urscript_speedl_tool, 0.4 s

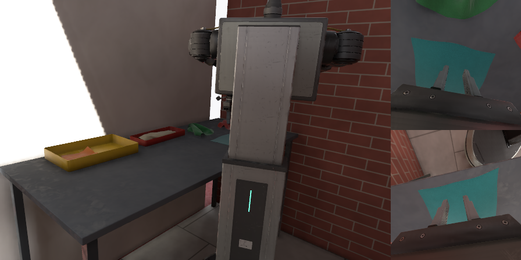R 393 346 1467, -3 100 2, -63 0 -78, 35. L 227 347 1602, 3 100 -3, 63 0 77, 34. Base. Camera 448, 1 25 97, 100 -4 0

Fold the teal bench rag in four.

speedl(in_tool([-0.017, 0.003, 0.121, -0.01, 0.01, -0.05]), a=5) # right
rq_move(175) # right
speedl(in_tool([0.030, -0.011, 0.119, 0.01, 0.00, -0.05]), a=5) # left
rq_move(175) # left
set_base([0.000, 0.000, 0.000])
